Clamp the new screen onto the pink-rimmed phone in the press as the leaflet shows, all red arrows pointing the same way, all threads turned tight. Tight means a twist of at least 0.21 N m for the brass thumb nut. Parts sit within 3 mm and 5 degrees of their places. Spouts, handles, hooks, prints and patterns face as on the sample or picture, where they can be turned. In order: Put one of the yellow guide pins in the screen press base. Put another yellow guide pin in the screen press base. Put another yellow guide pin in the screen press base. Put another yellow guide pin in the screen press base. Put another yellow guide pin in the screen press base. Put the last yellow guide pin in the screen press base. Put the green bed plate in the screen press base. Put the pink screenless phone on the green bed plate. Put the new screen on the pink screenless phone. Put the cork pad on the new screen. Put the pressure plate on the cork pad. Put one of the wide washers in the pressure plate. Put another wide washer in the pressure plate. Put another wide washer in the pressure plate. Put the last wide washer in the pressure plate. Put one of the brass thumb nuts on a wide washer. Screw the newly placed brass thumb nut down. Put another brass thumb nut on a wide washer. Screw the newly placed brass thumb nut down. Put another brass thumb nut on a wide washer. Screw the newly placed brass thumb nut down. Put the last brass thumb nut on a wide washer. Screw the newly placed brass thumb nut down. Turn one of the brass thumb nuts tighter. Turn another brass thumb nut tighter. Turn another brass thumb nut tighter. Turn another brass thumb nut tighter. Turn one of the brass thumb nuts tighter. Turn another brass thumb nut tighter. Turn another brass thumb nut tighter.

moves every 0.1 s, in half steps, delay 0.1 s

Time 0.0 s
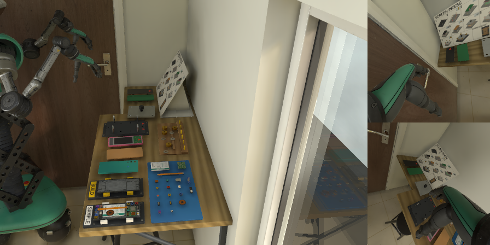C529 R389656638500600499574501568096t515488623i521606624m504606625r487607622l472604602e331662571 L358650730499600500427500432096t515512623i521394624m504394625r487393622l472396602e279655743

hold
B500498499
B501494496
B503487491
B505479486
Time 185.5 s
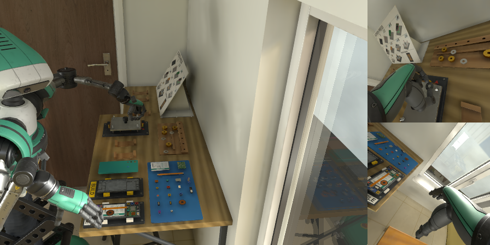C529 R433683430500600499599500513096t515488623i521606624m504606625r487607622l472604602e360702416 L449709628500600500433500426008t517470607i518438608m506456565r490457558l478459553e358664655

L500518500i500503499r500501502
Lm500500502l501501501
Ll500501501
hold
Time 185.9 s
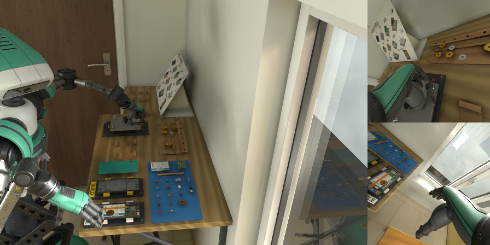C529 R433683430500600499599500513096t515488623i521606624m504606625r487607622l472604602e360702416 L449713628500600500433500425008t518470607i518437609m506456567r490458559l479459554e358665655

hold
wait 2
L500500500
L500504500
L500506500
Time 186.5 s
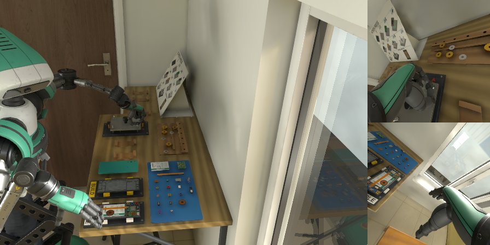C529 R433683430500600499599500513096t515488623i521606624m504606625r487607622l472604602e360702416 L449714628500600500433500425008t518470606i518437609m506456567r490458560l478460554e358665655

L500506500
L500504502
L500504502
L500504500
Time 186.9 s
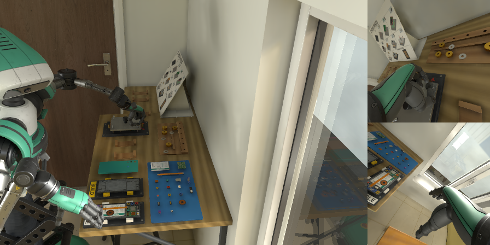C529 R433683430500600499599500513096t515488623i521606624m504606625r487607622l472604602e360702416 L449715628500600500433500425008t518470606i518437609m506456567r490458560l478460554e358665655

L500502500
hold
hold
hold
L500504500
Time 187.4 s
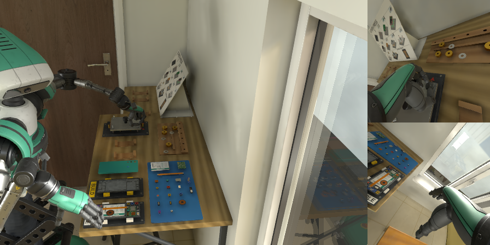C529 R433683430500600499599500513096t515488623i521606624m504606625r487607622l472604602e360702416 L449715628500600500433500425008t518470606i518437609m506456567r490458560l478460554e358665655

L500510500
L500514500
L500512500
L500508500
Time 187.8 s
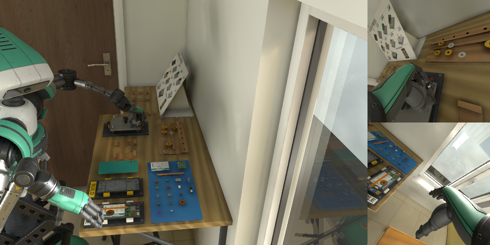C529 R433683430500600499599500513096t515488623i521606624m504606625r487607622l472604602e360702416 L449717628500600500433500425008t518470606i518437609m506456567r490458560l478460554e358666655

L500506500t499499499m500500501
Lt500499500i500501500
Lt500501500i500499500m500500499
Lt500502500i500498500m500500499
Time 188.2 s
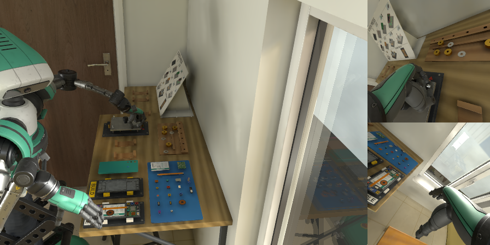C529 R433683430500600499599500513096t515488623i521606624m504606625r487607622l472604602e360702416 L449718628500600500433500425008t517470607i518437609m506456568r490458560l478460554e358666655

Lt500503500i500497500
Lt500505500i499495499m500500503r500500502l500500502
Lt500503500m500501505
Lm500500505r500500503
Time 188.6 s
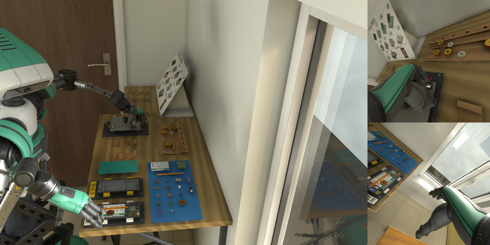C529 R433683430500600499599500513096t515488623i521606624m504606625r487607622l472604602e360702416 L449718628500600500433500425014t517474606i517433608m506456568r490458561l478460555e358666655

Lm500500504l500500502
Lm500500503r500500502
Lr500500502l500500502
L500498500
L500494500
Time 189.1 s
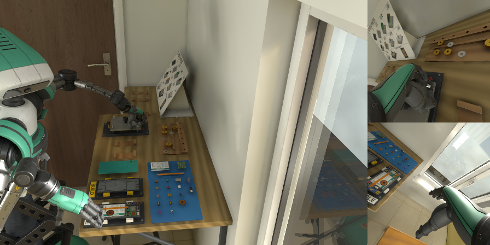C529 R433683430500600499599500513096t515488623i521606624m504606625r487607622l472604602e360702416 L449718628500600500433500425016t517475606i517431608m506457574r490458564l478460558e358666655

L500476500r500501501
L500458500l501501501
L506434500r500501501
L520422501500502500500e518482499
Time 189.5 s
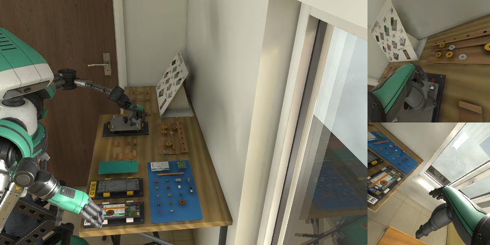C529 R433683430500600499599500513096t515488623i521606624m504606625r487607622l472604602e360702416 L449713628500600500434500425016t517475606i517431608m506457574r490459565l479461559e358665655

L554430498500504500500
L586450498500506500500
L606474498500506500500
L612488499500506498500
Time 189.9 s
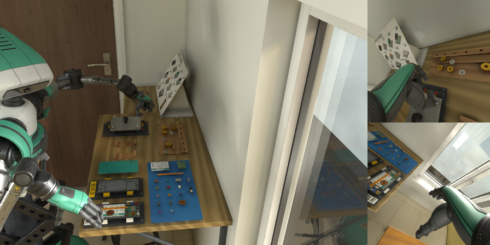C529 R433683430500600499599500513096t515488623i521606624m504606625r487607622l472604602e360702416 L462700628499600500431500427016t517475606i517431608m506457574r490460566l479461560e368664652

L612504499500506498500
L610516499500506498500
L596542498e566510451
L578566499500504498500i500501500e550514458
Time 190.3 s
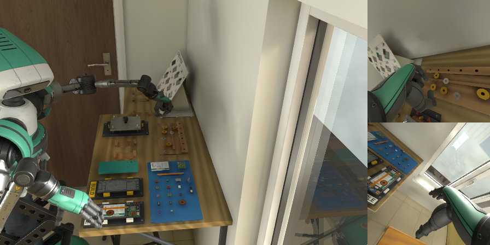C529 R433683430500600499599500513096t515488623i521606624m504606625r487607622l472604602e360702416 L485701627499600499428499430016t517475606i517431608m506457574r490460566l479461560e386667643

L546578500
L516580501
L500562502
L498542502
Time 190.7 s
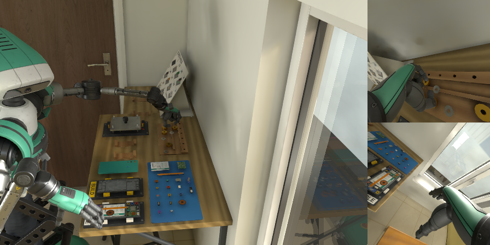C529 R434683430500600499599500513096t515488623i521606624m504606625r487607622l472604602e360702416 L493716627499600499427499432015t517475606i517432608m506457574r490460566l479461560e392671636

L498520502
L500508500
hold
hold
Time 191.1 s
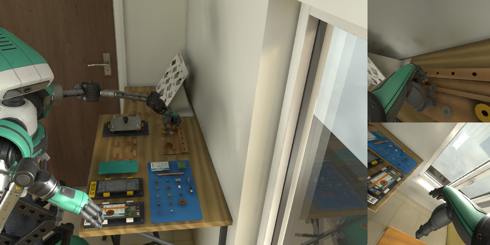C529 R434683430500600499599500513096t515488623i521606624m504606625r487607622l472604602e360702416 L493720627500600500427500432015t517475606i517432608m506457574r490460566l479461560e392673636

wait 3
L498508500
L498516498
L498522498
L500522500
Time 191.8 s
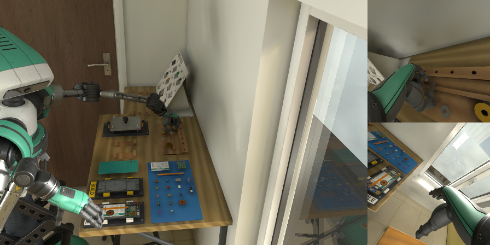C529 R433683430500600499599500513096t515488623i521606624m504606625r487607622l472604602e360702416 L493723627500600500427500432015t517475606i517432608m506457574r490460566l479461560e392674636

L500518500
L500512500
hold
hold
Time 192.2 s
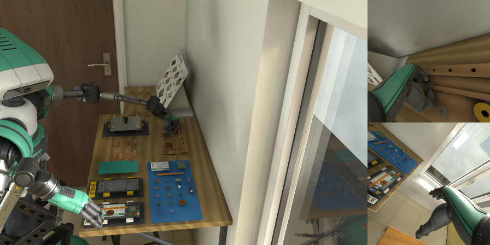C529 R434683430500600499599500513096t515488623i521606624m504606625r487607622l472604602e360702416 L493726627500600500427500432015t517475606i517432608m506457574r490460566l479461560e391675636

L500500500t500497500i500503500
Lt500495500i500505500
hold
Lt500497500i501505500
Lt500502499i500501499
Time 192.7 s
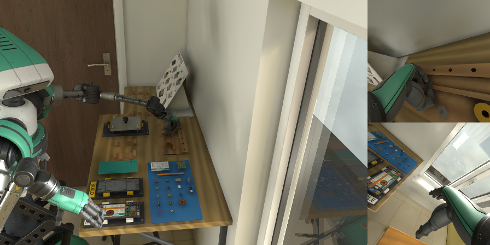C529 R433683430500600499599500513096t515488623i521606624m504606625r487607622l472604602e360702416 L493726627500600500427500432010t517471607i517436608m506457574r490460566l479461560e391675636

Lt500500499i500503498m500500499r500500499l500500499
Lt500498498i500503498m500500497r500500497l500500497
Li500504499l501500497
Lt500497499m500500497r500500497
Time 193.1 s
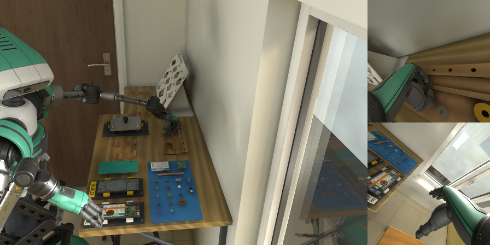C529 R433683430500600499599500513096t515488623i521606624m504606625r487607622l472604602e360702416 L493726627500600500427500432009t517471606i518437607m506457573r490460565l479461558e391675636

Lm500500497r500500497l501499498
Li501504498m500500497l500500498
Lm500500497r500500497l500500498
Lm500500497l500500498
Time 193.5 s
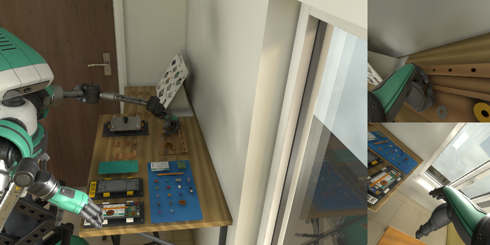C529 R433683430500600499599500513096t515488623i521606624m504606625r487607622l472604602e360702416 L493726627500600500427500432008t517470606i518437608m506457569r491460561l479460555e391675636

L500498500
L500480500m500499498r499499498l500499499
L500458500
L500430500502504500500e500470508
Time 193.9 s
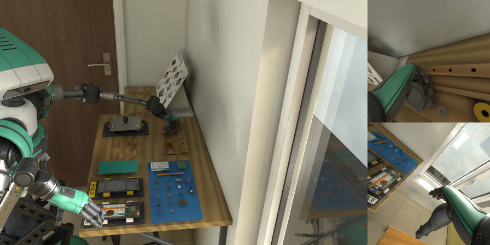C529 R434683430500600499599500513096t515488623i521606624m504606625r487607622l472604602e360702416 L493725627500600500427500432008t518470606i518437607m506456566r491460559l479460553e392675636

L494410502500508500500m500500499r500498499l500499499
L474402507500520500500
L447412516500530500500
L419434525500534500500
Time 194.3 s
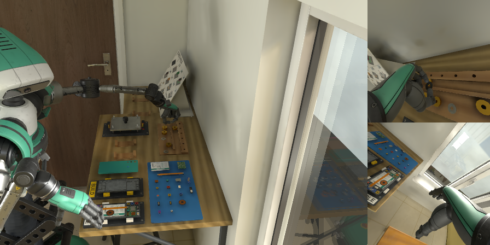C529 R434683430500600499599500513096t515488623i521606624m504606625r487607622l472604602e360702416 L491708627500600500423500437008t518470606i518437607m506456565r490458557l478459552e389669639

L399460530500536500500
L391484531500536500500
L389494531500536500500
L387498531500536502500
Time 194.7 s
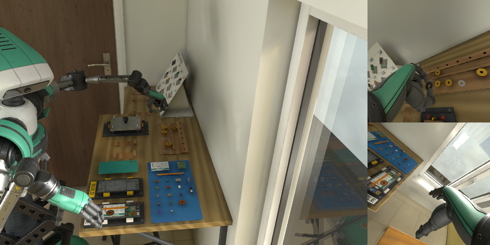C529 R433683430500600499599500513096t515488623i521606624m504606625r487607622l472604602e360702416 L472699633501600501409501458008t518470606i518437607m506456564r490457557l478459552e369665652

L387500531500536502500
L389500533500536502500
L389500533500534500500
L389500533498534500500e373452481
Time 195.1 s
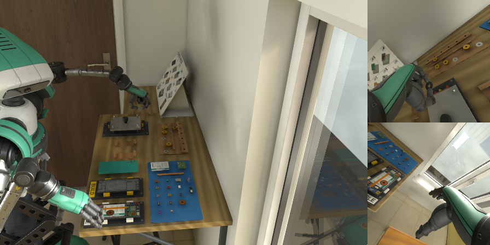C529 R433683430500600499599500513096t515488623i521606624m504606625r487607622l472604602e360702416 L449699640500600501402500482008t518470606i518437607m506456564r490457557l478459552e341656657

L387504533498536502500e383458469
L391512533498536502500e395468464
L397528532500534502500
L427546523500524500500
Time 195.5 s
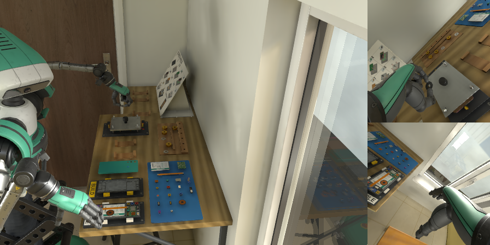C529 R433683430500600499599500513096t515488623i521606624m504606625r487607622l472604602e360702416 L425700647500600501400500508008t518470606i518437607m506456564r490457557l478459552e317647651

L459564514500514500500
L486558507
L496540504
L498520500
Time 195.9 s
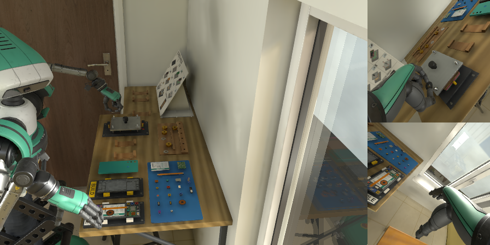C529 R433683430500600499599500513096t515488623i521606624m504606625r487607622l472604602e360701416 L415710650501600500402501520008t518470606i518437607m506456564r490457557l478459552e310645647

hold
hold
hold
hold
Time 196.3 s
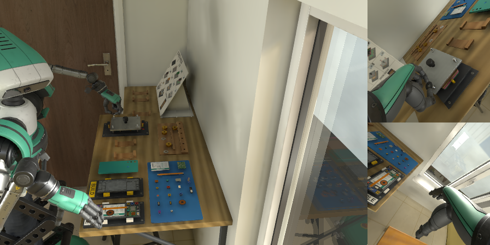C529 R433683430500600499599500513096t515488623i521606624m504606625r487607622l472604602e360701416 L415713650500600500402500520008t518470606i518437607m506456564r490457557l478459552e310645648

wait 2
L500504500
L500508498
L500508498
L500508498
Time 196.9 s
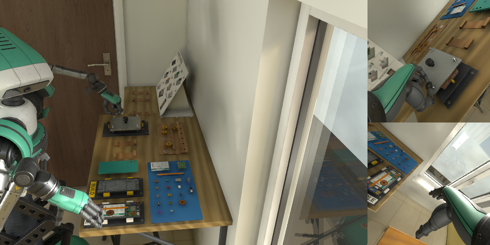C529 R433683430500600499599500513096t515488623i521606624m504606625r487607622l472604602e360701416 L415714650500600500402500520008t518470606i518437607m506456564r490457557l478459552e310645648

L500506500
L500506500
L500506500
L500506500
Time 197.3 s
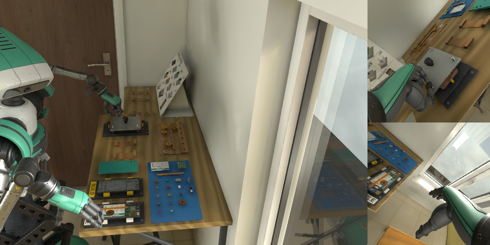C529 R433683430500600499599500513096t515488623i521606624m504606625r487607622l472604602e360701416 L415716650500600500402500520008t518470606i518437607m506456564r490457557l478459552e310645648

hold
hold
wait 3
L500506500
L500510500
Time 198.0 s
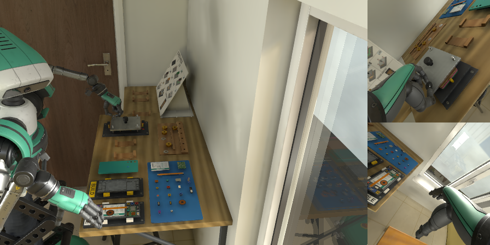C529 R433683430500600499599500513096t515488623i521606624m504606625r487607622l472604602e360701416 L415716650500600500402500520008t518470606i518437607m506456564r490457557l478459552e311645648

L500512500
L500512500
L500510500
L500506500i500503499
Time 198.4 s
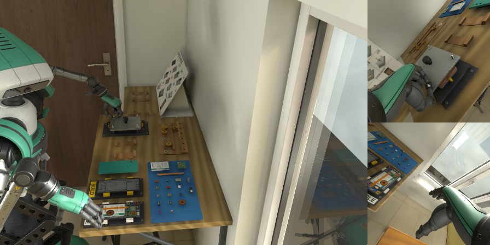C529 R433683430500600499599500513096t515488623i521606624m504606625r487607622l472604602e360701416 L415719650500600500402500520008t518470606i518437607m506456564r490457557l478459552e311645648

Lt500499500i500501500
Lt500501500i500499500
Lt500502500
Lt500503501i500498500
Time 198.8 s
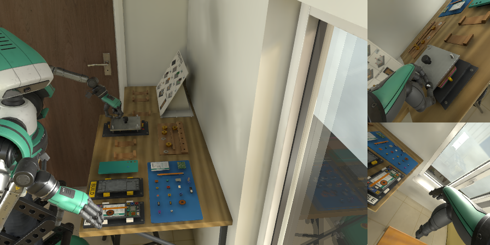C529 R433683430500600499599500513096t515488623i521606624m504606625r487607622l472604602e360701416 L415719650500600500402500520009t518470606i518437607m506456564r490457557l478459552e312645649

Lt500503500i500497500
Lt500504500i500496500
hold
hold
